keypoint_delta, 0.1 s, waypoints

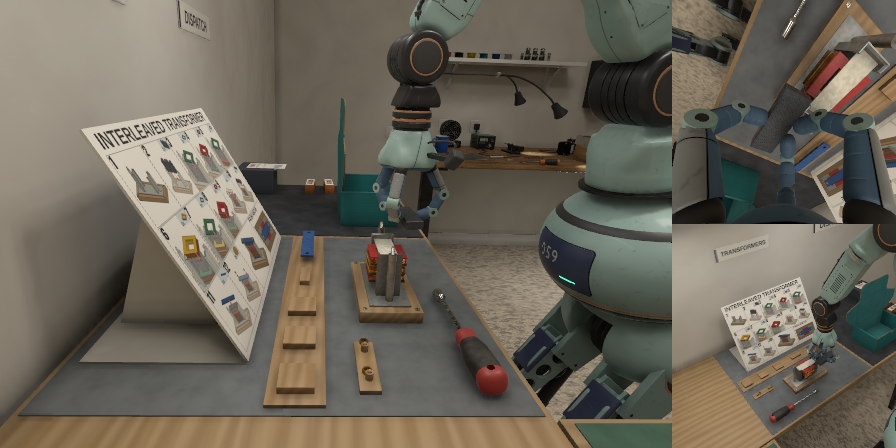R 119 206 661, 0 100 0, -99 0 -11, 26, tips 0 -27 133, 13 13 129, -13 12 129. Base. Camera 311, 1 31 95, 100 -3 0

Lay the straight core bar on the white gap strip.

R485489480487500496516500500t500513494i496493496m504493495 B499499500
